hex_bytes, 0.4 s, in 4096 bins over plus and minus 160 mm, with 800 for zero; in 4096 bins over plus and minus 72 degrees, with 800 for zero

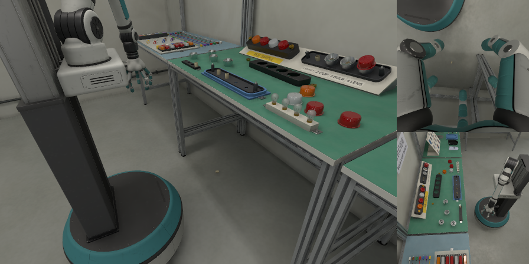R -349 413 1163, 0 100 0, 36 0 93, 109, tips 0 -63 147, 60 -20 147, 37 51 146, -37 51 147, -60 -19 147. Base. Camera 1167, -3 53 85, 100 6 0

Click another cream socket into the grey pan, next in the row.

8048019D38008008004E0800800800800800800800800800800800800800800800800800800
